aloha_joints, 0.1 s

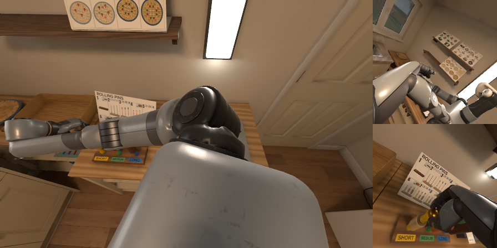R joints 56 9 -31 37 5 -102 119, 681 -238 267, 0 0 -100, -10 -99 0, 19, tips 16 28 123, 25 65 125, 6 62 124, -14 42 56. L joints 16 60 68 114 -38 102 -105, 168 295 835, -27 -93 -24, -96 28 -1, 96, tips 17 13 122, 29 -106 123, 6 -107 125, -18 -107 121. Torso joints 871. Base. Head -71 54. Camera 73 -68 836, 19 -56 -81, -95 -32 0
[0.286, 1.041, 1.186, 1.991, -0.672, 1.782, -1.825, 1.00, 0.017, 0.013, 0.122, 0.029, -0.106, 0.123, 0.006, -0.107, 0.125, -0.018, -0.107, 0.121, 0.974, 0.157, -0.548, 0.644, 0.082, -1.772, 2.072, 0.19, 0.016, 0.028, 0.123, 0.025, 0.065, 0.125, 0.006, 0.062, 0.124, -0.014, 0.042, 0.056, 0.871, 0.000, 0.000, 0.000, -1.247, 0.942]

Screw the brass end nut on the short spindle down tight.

[0.287, 1.042, 1.186, 1.994, -0.670, 1.780, -1.823, 1.00, 0.017, 0.013, 0.122, 0.029, -0.106, 0.123, 0.006, -0.107, 0.125, -0.018, -0.107, 0.121, 1.001, 0.146, -0.543, 0.592, 0.097, -1.775, 2.105, 0.04, 0.019, 0.043, 0.119, 0.024, 0.054, 0.122, 0.006, 0.058, 0.122, -0.013, 0.042, 0.057, 0.871, 0.000, 0.000, 0.000, -1.245, 0.940]
